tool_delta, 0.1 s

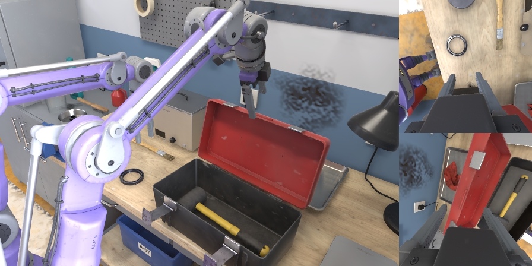R 160 376 802, 25 90 37, -40 44 -81, 80. L -185 574 942, 0 100 0, 67 0 75, 44. Camera 767, 0 51 86, 100 0 0

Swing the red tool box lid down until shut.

R500484524504505516500 L500500500500500500500
